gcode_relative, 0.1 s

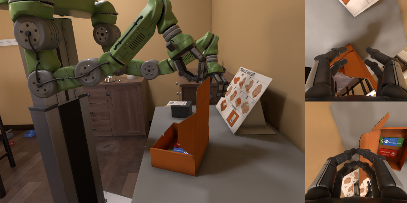R 601 -57 1135, 53 -1 -85, -85 2 -53, 0, tips 19 -6 146, 18 7 146, -18 7 147, -18 -6 147. L 623 193 1003, 16 -34 -93, 80 -50 32, 46, tips 19 31 147, 18 -31 147, -18 -31 147, -18 31 147. Base. Camera 722 -707 1255, -40 87 -29, 92 39 -7

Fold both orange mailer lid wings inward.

T2 G91 G1 X0.3 Y-0.8 Z0.5 A0.0 B0.0 C0.0 S46.1
